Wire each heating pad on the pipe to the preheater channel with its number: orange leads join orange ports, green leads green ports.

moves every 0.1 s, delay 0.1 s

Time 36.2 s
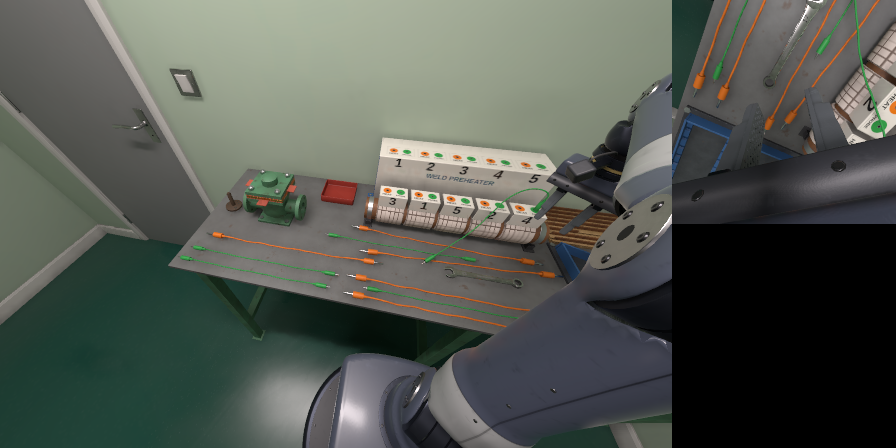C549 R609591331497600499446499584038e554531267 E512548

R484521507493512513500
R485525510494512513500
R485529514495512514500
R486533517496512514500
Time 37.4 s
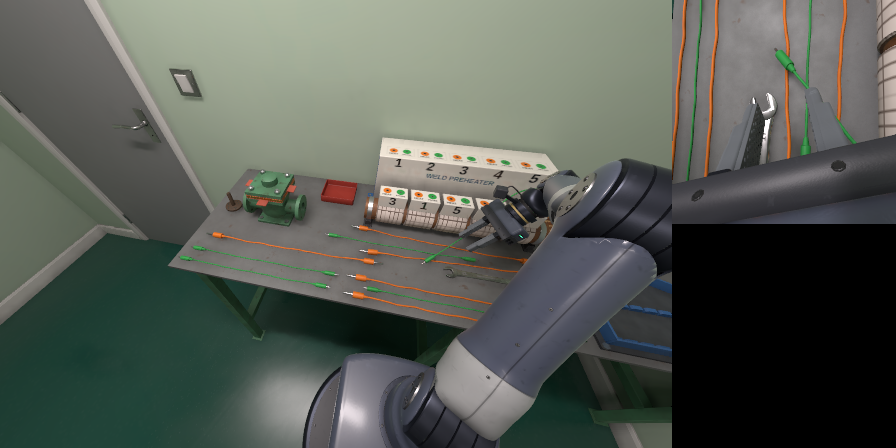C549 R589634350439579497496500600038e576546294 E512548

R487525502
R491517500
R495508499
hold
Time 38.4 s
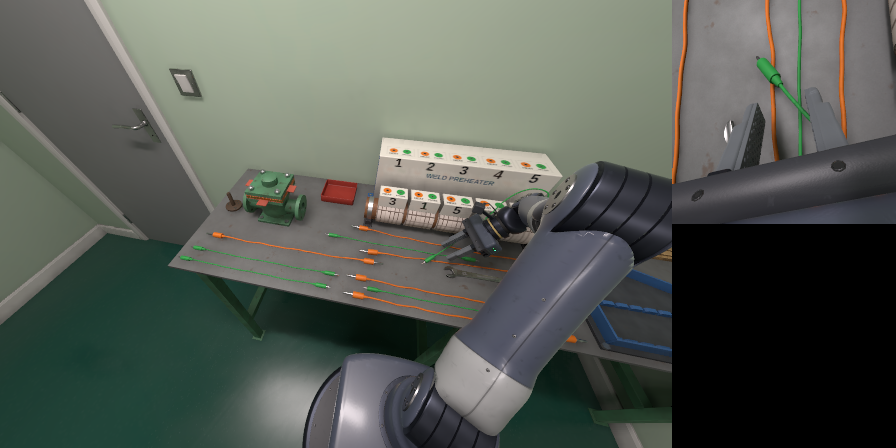C549 R582646351436577499499500600038e578549299 E512548

R500499499
hold
R500499499
R500499499501500500491
R497500498501498498500
R495500498500496495500
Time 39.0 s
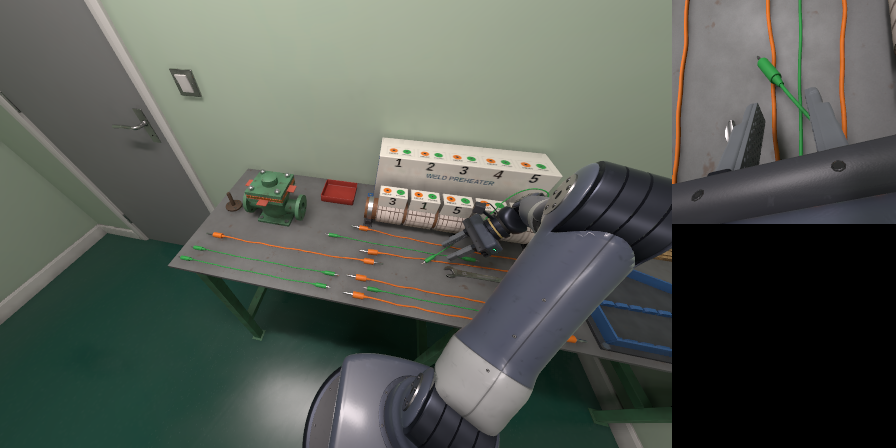C549 R582646351436577500499500600037e578549298 E512548

R492499497500494492500
R490499497501492490500
R488499496501491488500
R487499496502490487500
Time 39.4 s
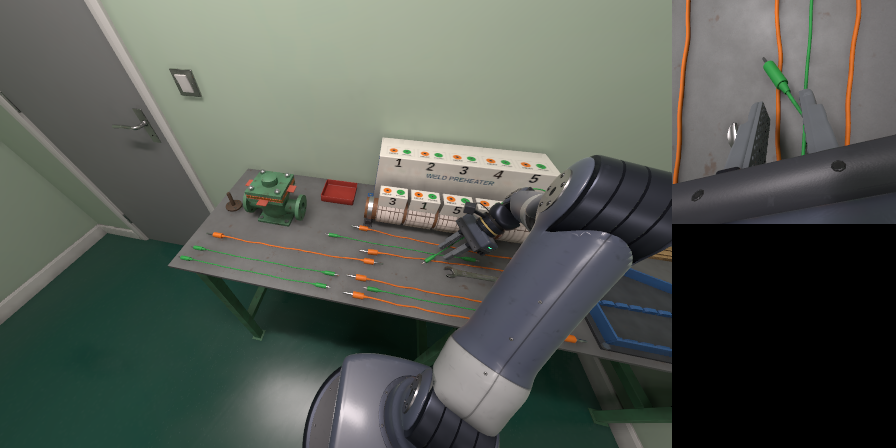C549 R579646350445583495490500600029e573546297 E512548

R486501496503490487500
R486504497502491489500
R487511497501494493500
R490517497
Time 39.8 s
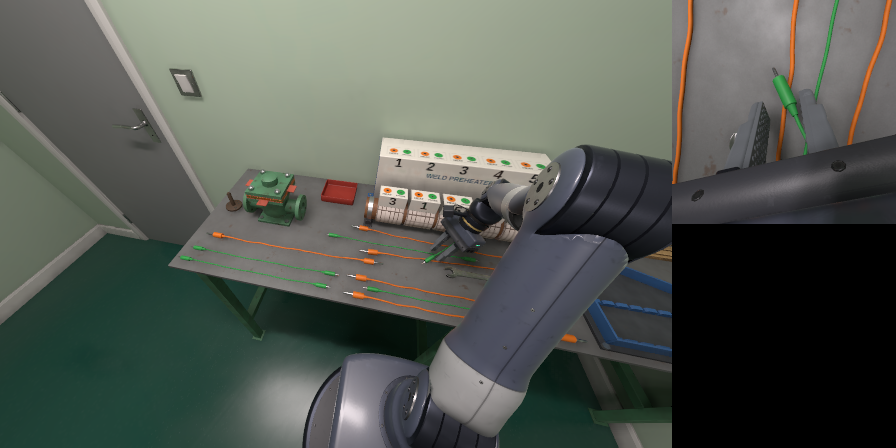C549 R574647349462592491476500597029e564541294 E512548

R495517497
R498513498
R499506500
hold
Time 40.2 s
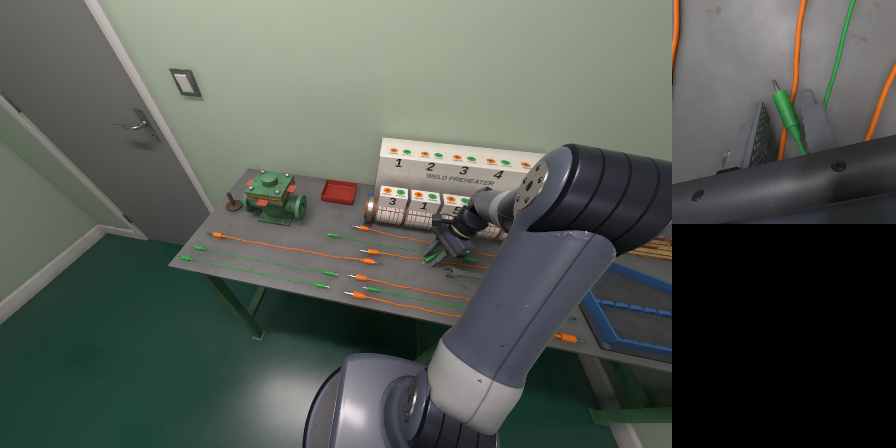C549 R571653348465593490474500597029e563542296 E512548

R499501500500500500471
hold
hold
hold
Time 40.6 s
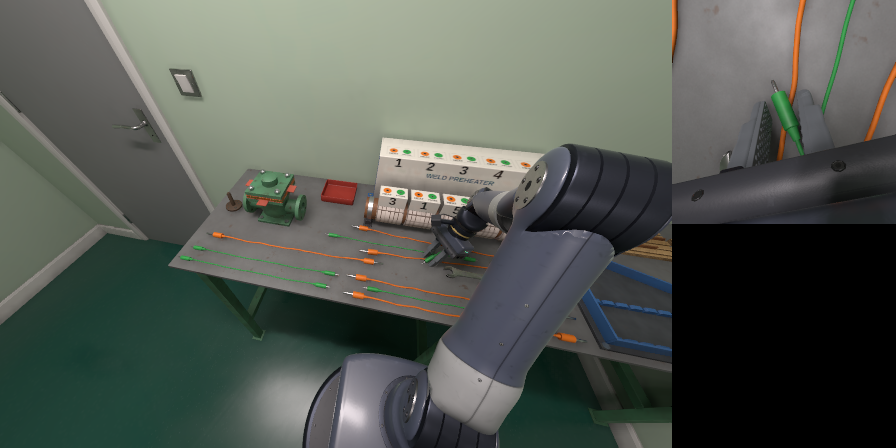C549 R571654349465593490474500597021e563543297 E512548

hold
hold
R500501499
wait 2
R500493499
R500484499
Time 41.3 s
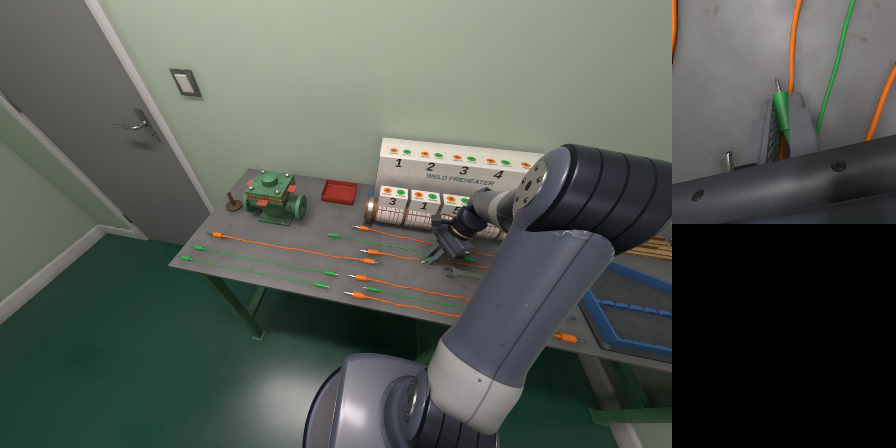C549 R571653348465593490474500597011e563543297 E512548

R502472499501499499500
R505464499501498497500
R512458499502495493500
R519458500504493489500
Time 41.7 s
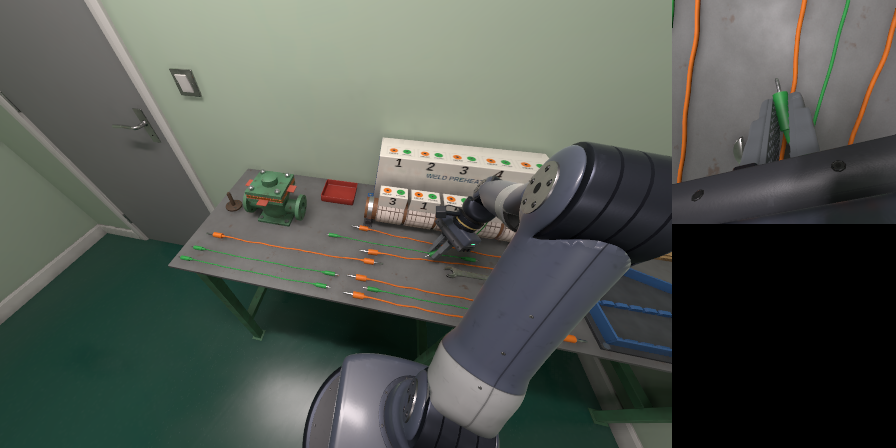C549 R572643348467594491473500596011e560539291 E512548

R523466500505491487500
R526473501505490485500
R526477501506490485500
R526477502507490485500
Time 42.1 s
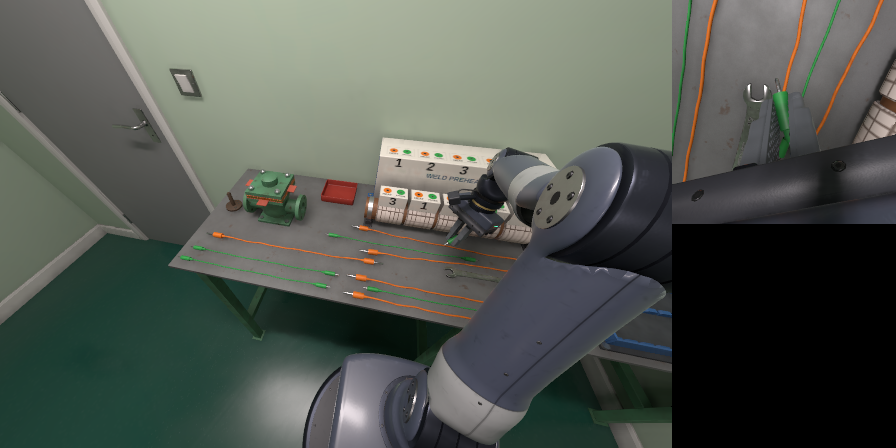C549 R581627349486599494460500592011e556535282 E512548

R526477503508490486500
R526477505508490486500
R526476508508491486500
R526475511509491487500
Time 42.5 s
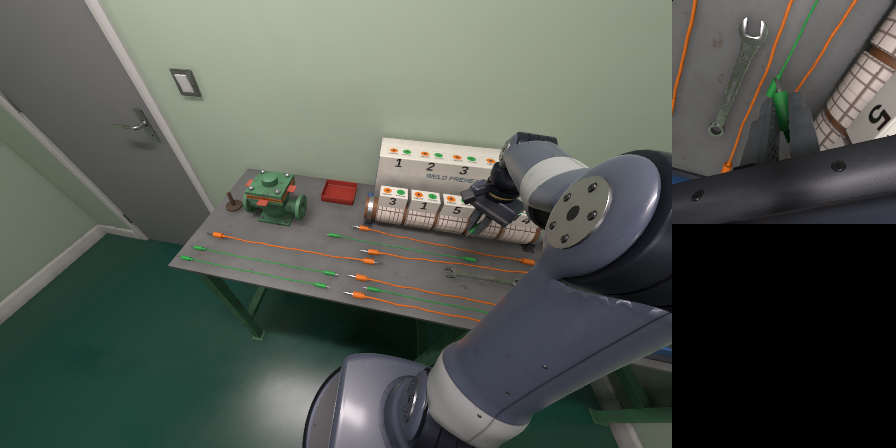C549 R592617350507600505447500585011e552532275 E512548

R526474515510490487500
R526473519510490487500
R526472525511490488500
R526472529511490489500
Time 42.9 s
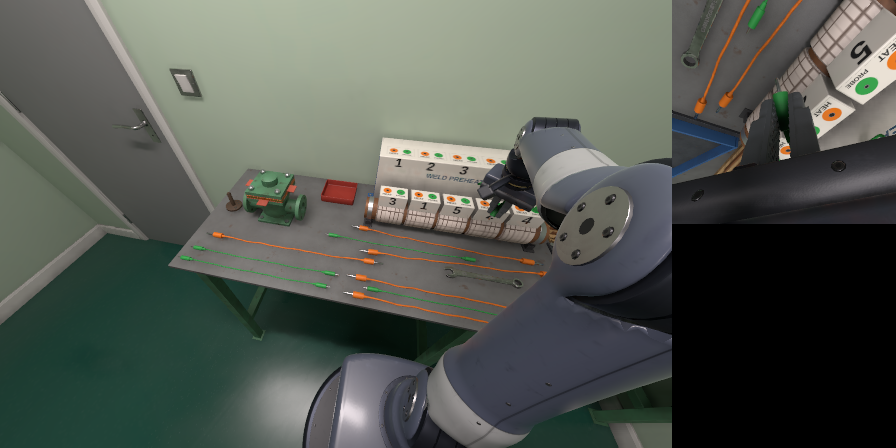C549 R604606357525594521435500576011e551531271 E512548

R526471534511490489500
R526470539512491489500
R525470542512491490500
R525471544512491491500
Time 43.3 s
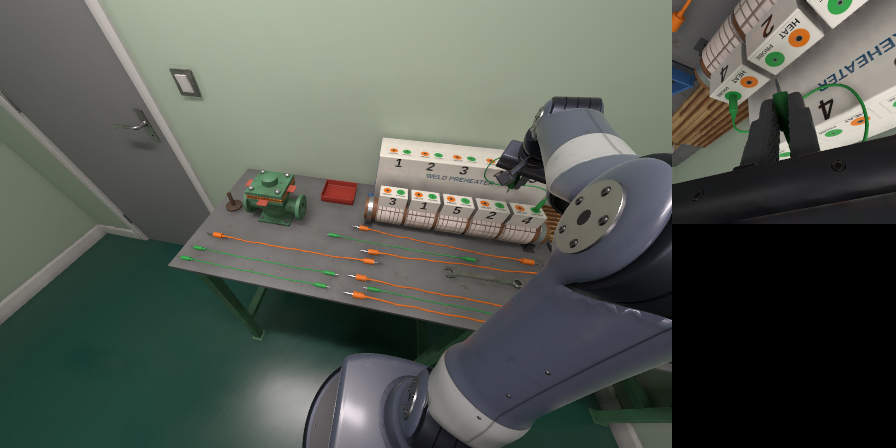C549 R615593372535584541424500565011e554532274 E512548

R524477546511492492500
R522486546510493493500
R516501540508495495500
R511512531505497497500
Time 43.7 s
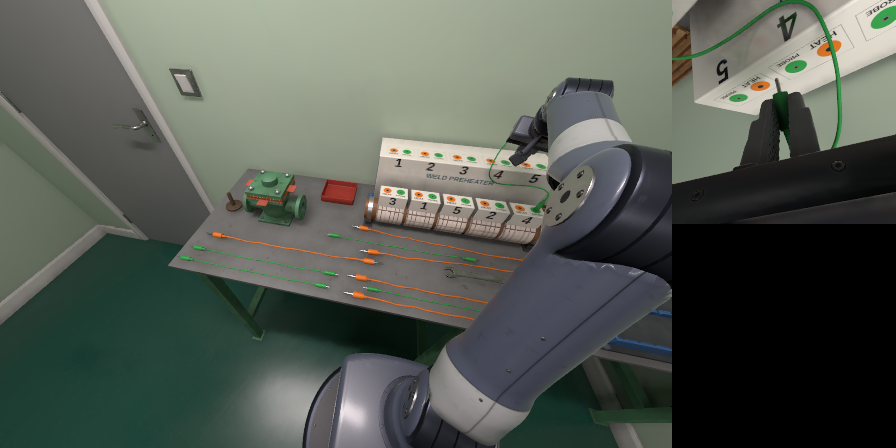C549 R625583392538572557417500555011e560536285 E512548

R506515520
R503513512501499500500
R500507505
hold
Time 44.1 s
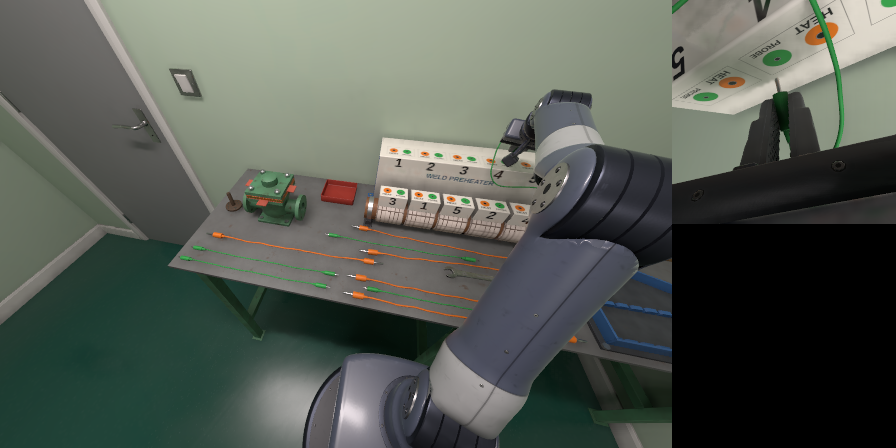C549 R629589402538569562415500553011e564541292 E512548

hold
hold
hold
R500504500501500499500
R500508501502500498500
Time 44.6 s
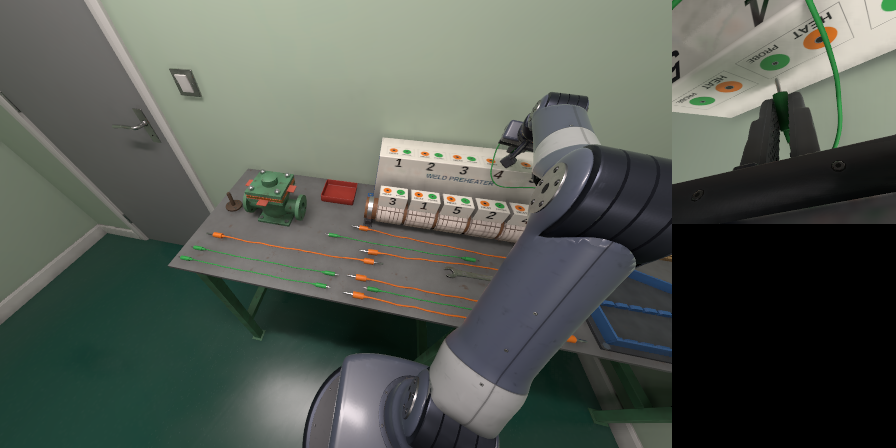C549 R629590403538568562415500552011e564541293 E512548

R500509500
R500507499
R500506499
R500505499
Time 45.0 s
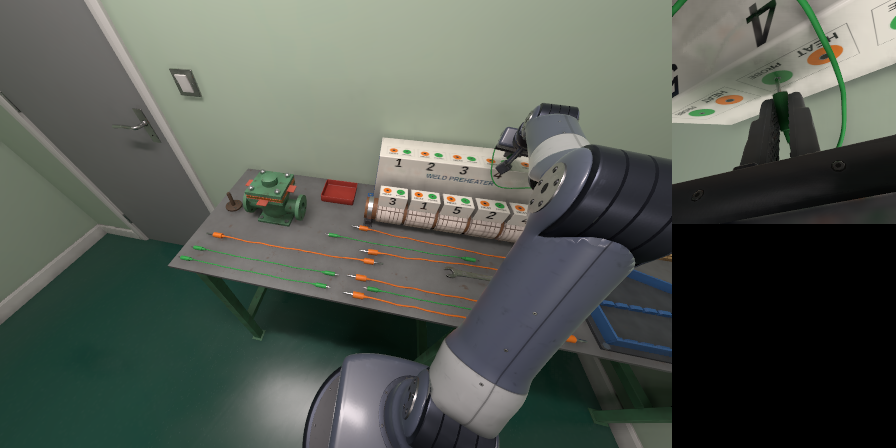C549 R629594403539567563415500552011e564541293 E512548

R500504499500500500500
hold
hold
R500510499
R501517499
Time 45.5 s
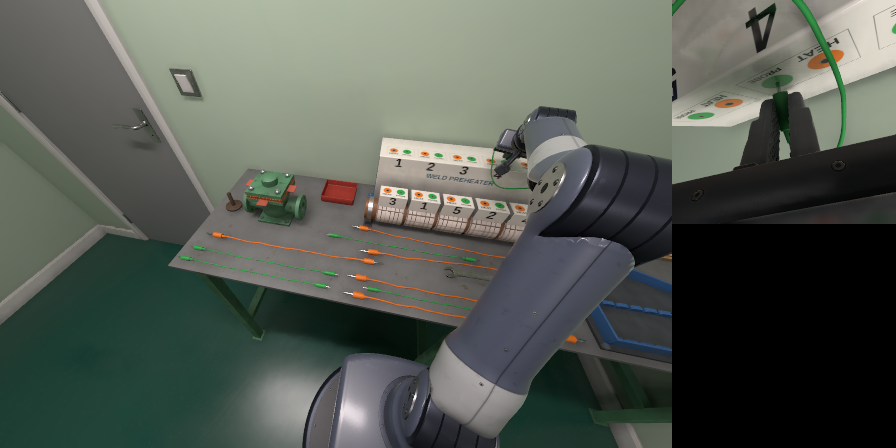C549 R629594404540566564415500552011e564541293 E512548

R501518499
R501521499497500502500
R501520500
hold
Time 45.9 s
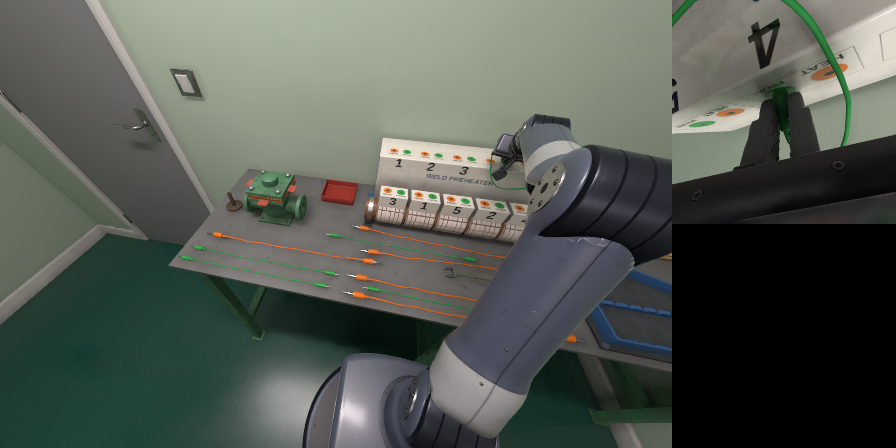C549 R629597404540564565415500552011e565541294 E512548

R501511499
R501506499497500502500
R501502499
R500499499
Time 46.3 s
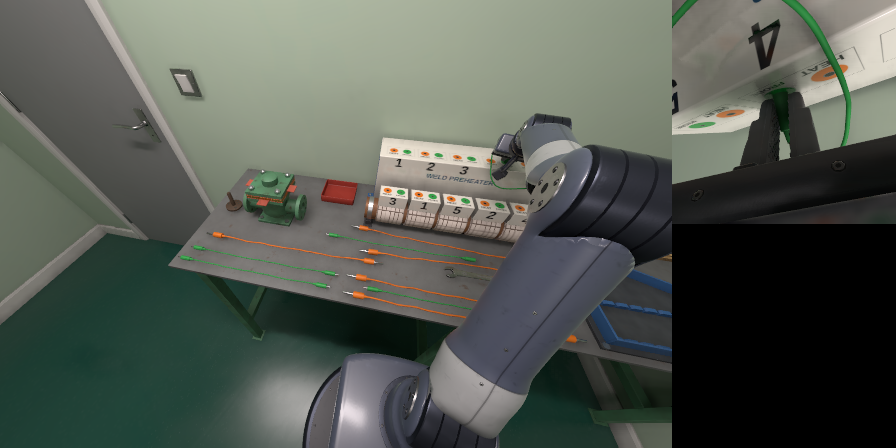C549 R629597404540565565415500552011e564541293 E512548

R500499499498500501500
hold
hold
R501499499499500500512
R500498497
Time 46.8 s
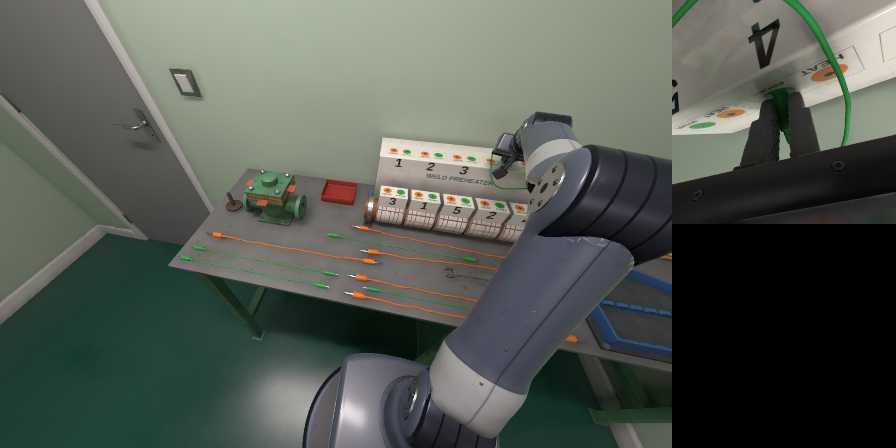C549 R629597403540566564415500552011e564541293 E512548

R495492490
R490484482499499501500
R488480473497496502500
R489481466494492504507
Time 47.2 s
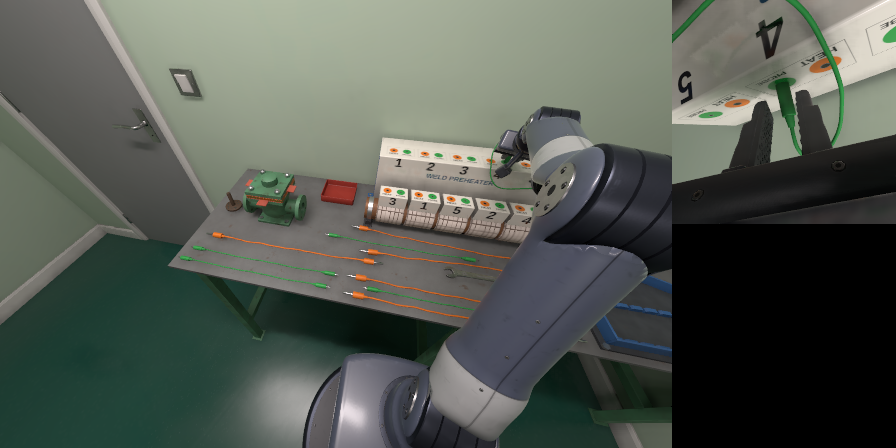C549 R626592398538567564414500551023e562539289 E512548

R492484463491488505500
R494488462489486505500
R495489462489485504500
R495489461489484504500
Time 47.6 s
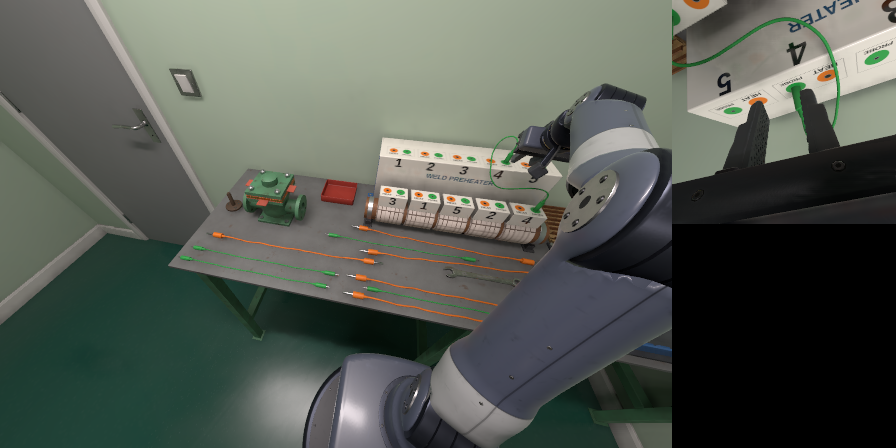C549 R623586382523578559406501535030e560535280 E512548

R495489461488485504500
R496489461488485503500
R496489461488485502500
R497490460487485501500
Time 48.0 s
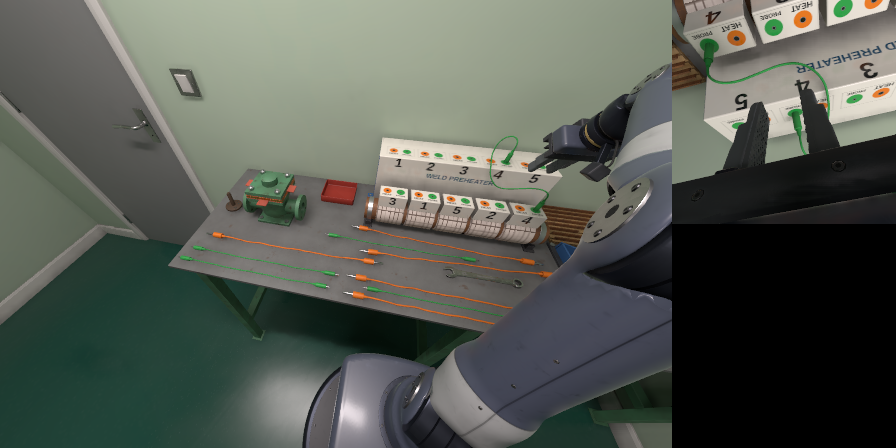C549 R621581365507587548401500513030e560533274 E512548

R497490460487485500500
R498490460487485500500
R498492462487485499500
R499495463487485498500
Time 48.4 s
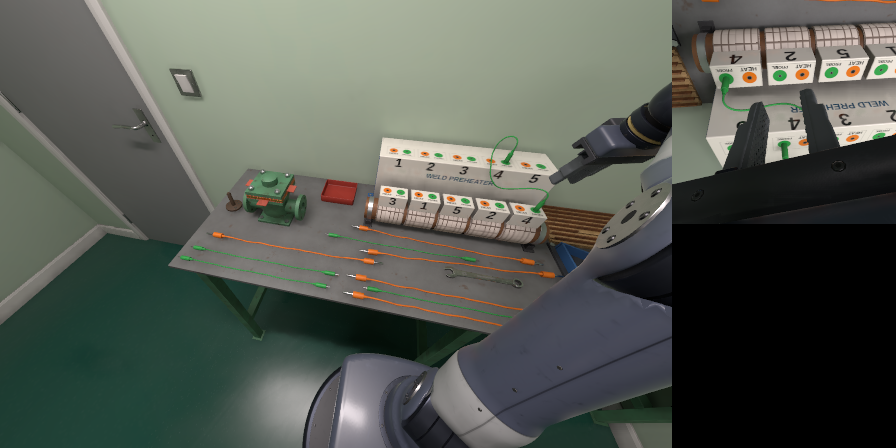C549 R620577348498595531400501490030e560533272 E512548

R499497465488485498500
R500500467488486497500
R500504469488486496500
R500507471488485496500
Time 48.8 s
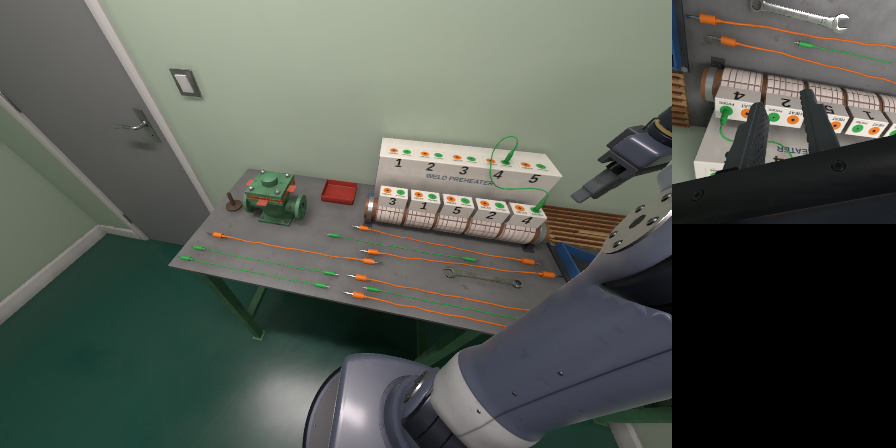C549 R619576334497599513405501468030e560532270 E512548

R501509473488485495500
R502512475489486495500
R502516478489486494500
R502519480490486493500
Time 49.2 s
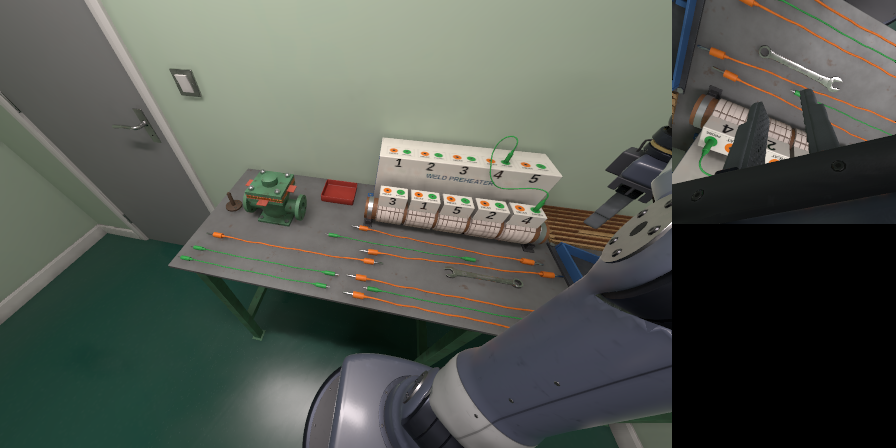C549 R620581322503600496414500448030e557531267 E512548

R503522482490485493500
R504525484491485492500
R504529487491486491500
R504532489492486491500
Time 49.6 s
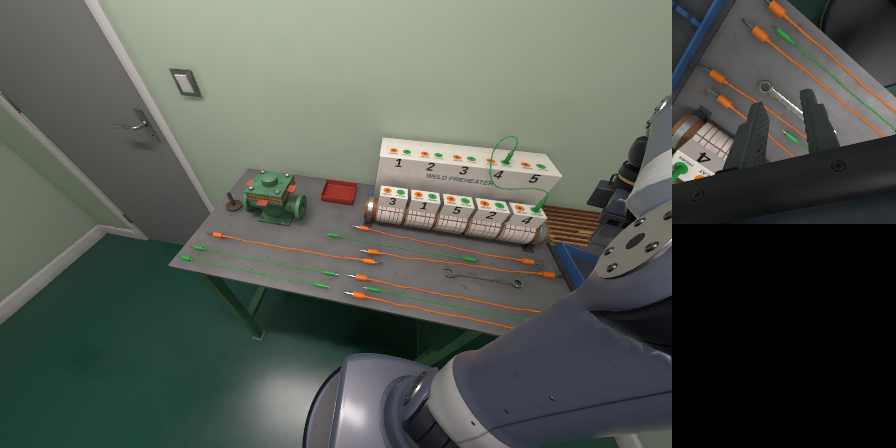C549 R621591315517597483428500430030e552530264 E512548

R505535492492485491500
R505537493492485490500
R505538494494486490500
R506538494494486490500
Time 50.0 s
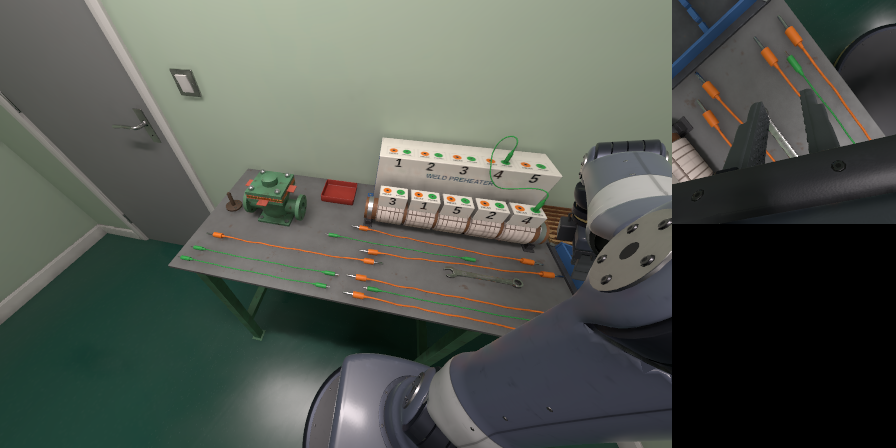C549 R624607311535591478446500416030e550530263 E512548

R506538495494486489500
R507539495495486489500
R509543495496487489500
R513546495497488490500
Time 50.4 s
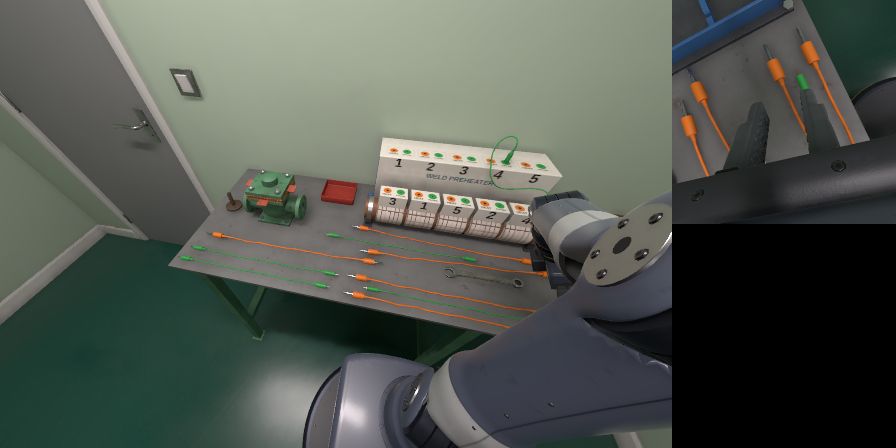C549 R627624309553582480465500406030e550530265 E512548

R514544495499491493500
R515537495500495497500
R513527496
R509518497500500499500
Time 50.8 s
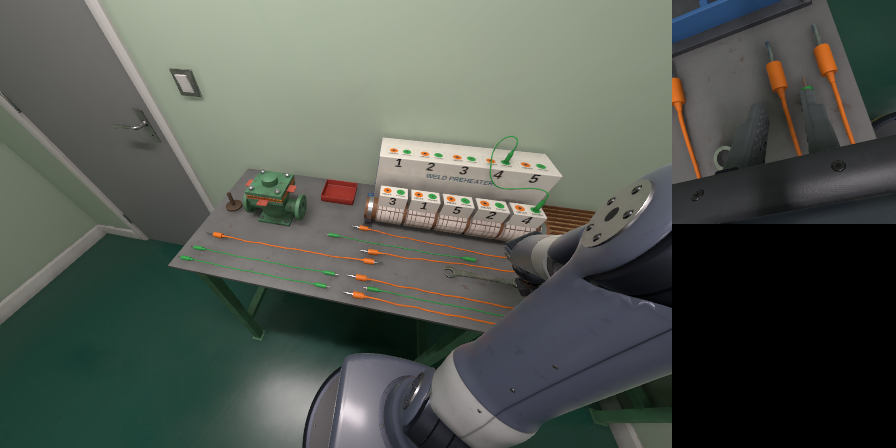C549 R632643307562577485476500403030e558533273 E512548

R504508499
hold
hold
R507502499500499500497
R515506499500498500500
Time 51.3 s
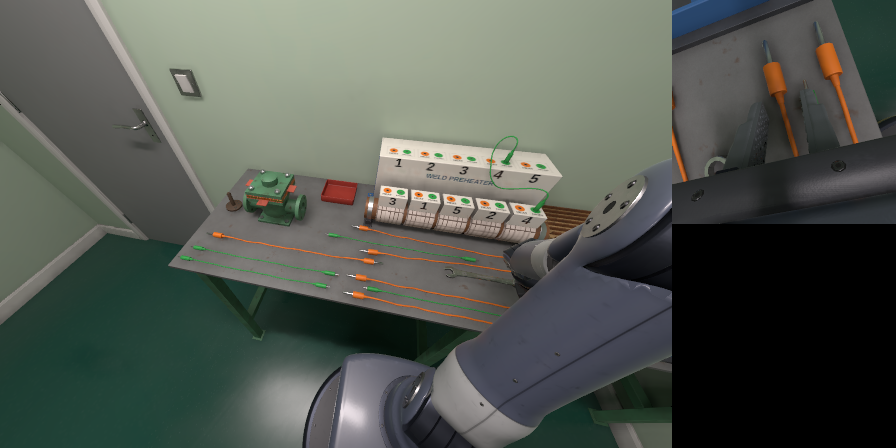C549 R634646307562577485476500403030e562534277 E512548

R518510499500497500500
R517513499
R512512499500499500500
R506510499
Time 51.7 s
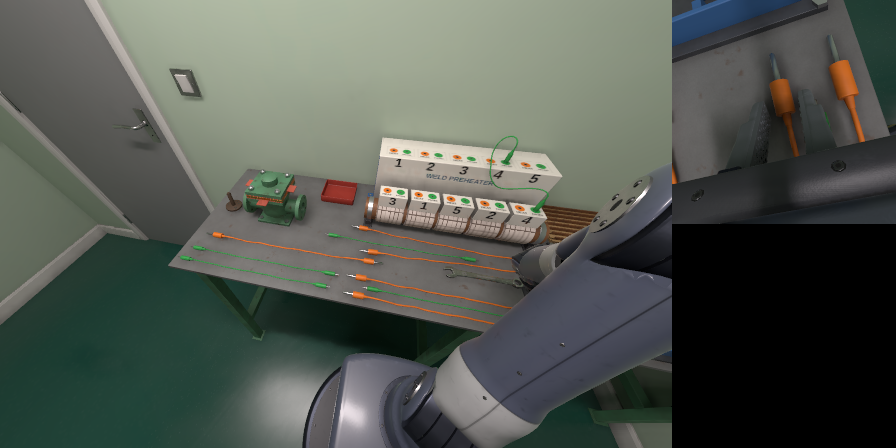C549 R641650307563577487479500402027e568537279 E512548

R502506499
hold
R500502499500500500473
hold
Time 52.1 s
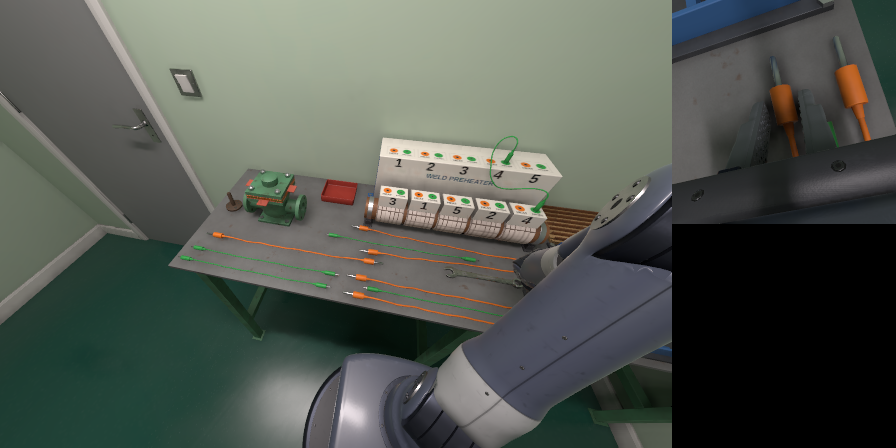C549 R643653307563577487479500402027e571538281 E512548

hold
hold
hold
hold
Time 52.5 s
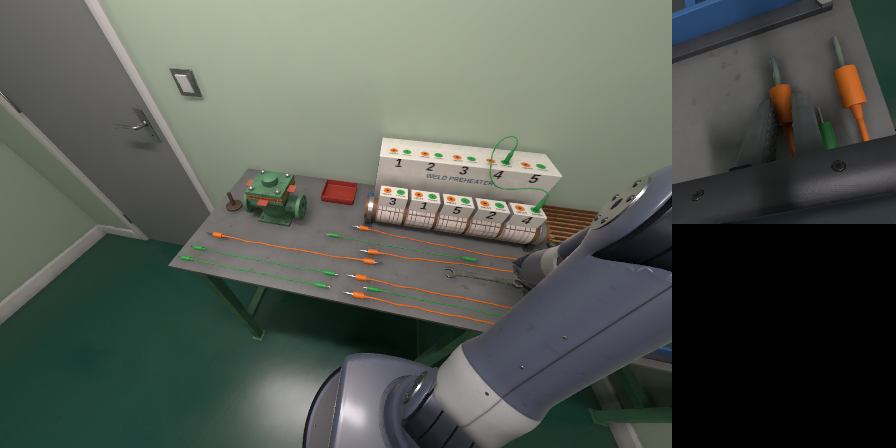C549 R642653306563577487479500402015e570538281 E512548

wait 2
R501493500
R501484500
R500472500500501501500
R500464500501503503500
R501464500502507507500
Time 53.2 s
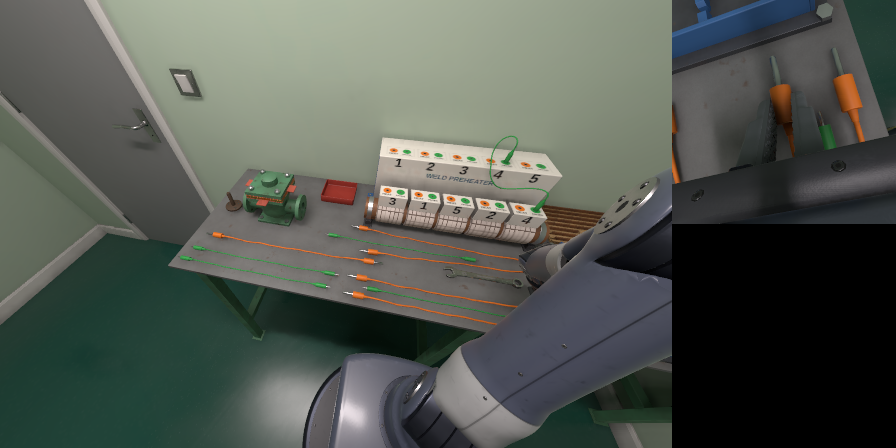C549 R643646306562577486479500402015e566535277 E512548

R501469500503511511500
R501479501504513513500
R501488502505513513500
R501492501506513512500
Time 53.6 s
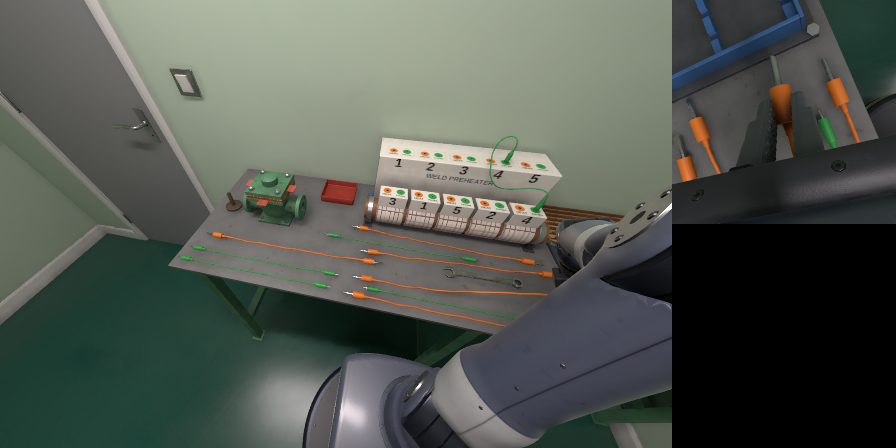C549 R643633307548586482465500406015e563533272 E512548

R501492501506513512500
R502491502506513512500
R502491503507513511500
R502491503508513511500
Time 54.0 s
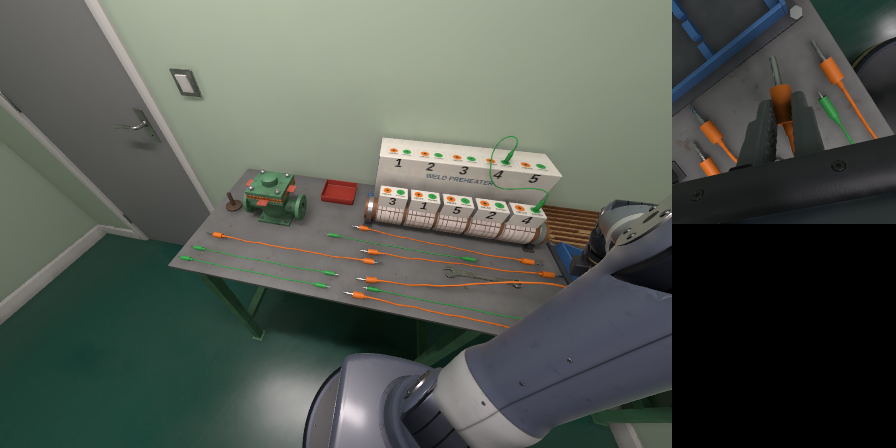C549 R644629307528594482447500415015e567534272 E512548

R502490502508513510500
R502490503509513510500
R502490503510513510500
R503490504510513509500
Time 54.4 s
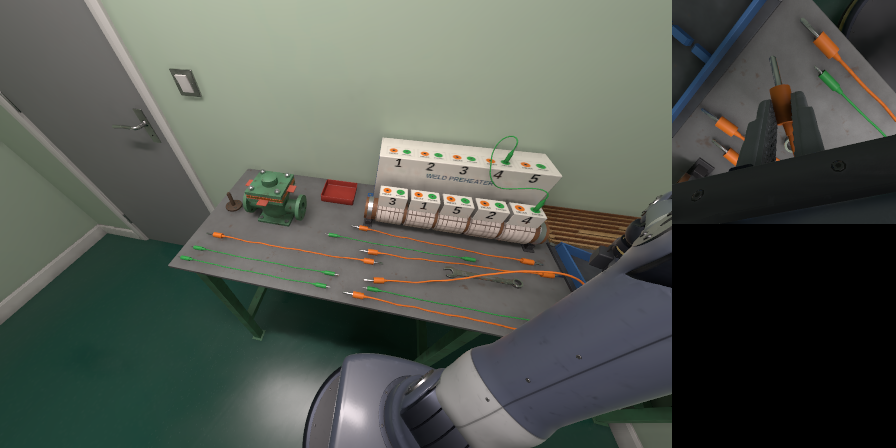C549 R645625309510599491431500428015e572536272 E512548

R503490504510514508500
R503490504510514508500
R503490504511513508500
R502489506512513507500
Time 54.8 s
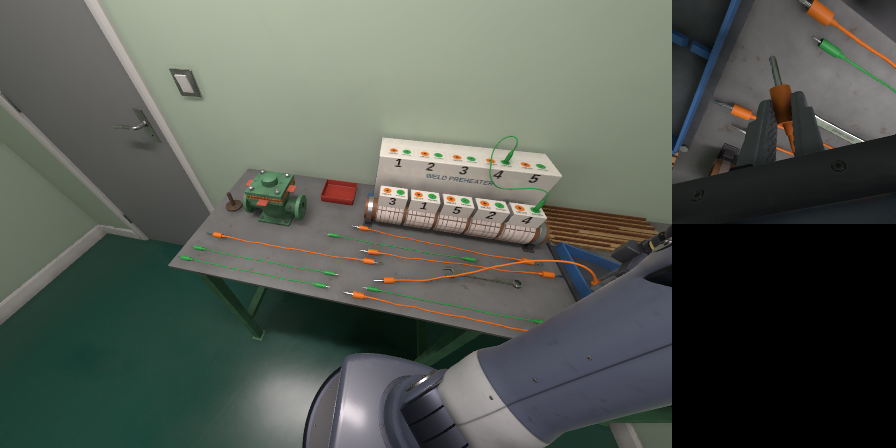C549 R646621310497600505417500444015e576537271 E512548

R501489508512513506500
R499488511512513506500
R497488514513513505500
R494487519513513504500
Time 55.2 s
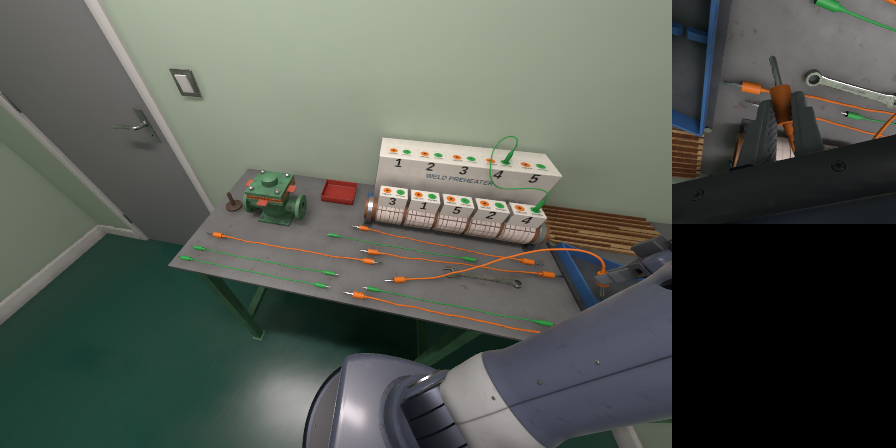C549 R647616314490596525408500461015e577537268 E512548

R491487523513513504500
R487486528513513503500
R483486533513513503500
R478485540513513502500
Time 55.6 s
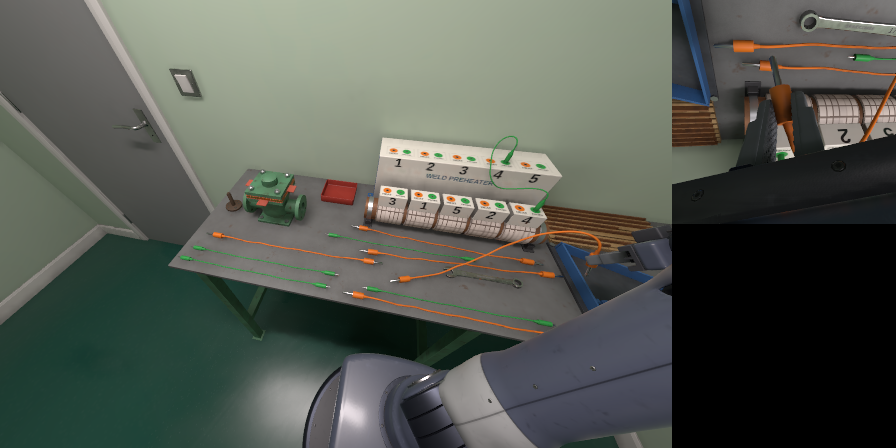C549 R643611324491589545402500480015e572535266 E512548

R475486544512512501500
R472487545511511500500
R471488545510510500500
R471488545509509500500
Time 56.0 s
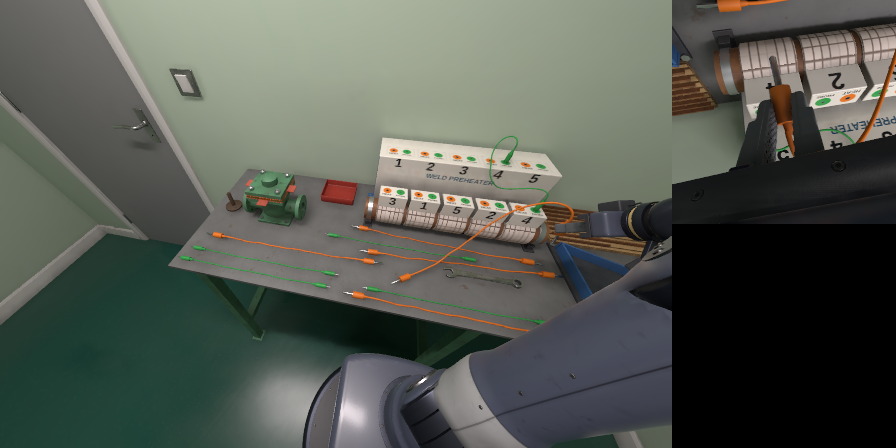C549 R633605343500579561400500499015e563532266 E512548

R471488545509508500500
R470490545509508499500
R472492544509508499500
R477502540507507499500
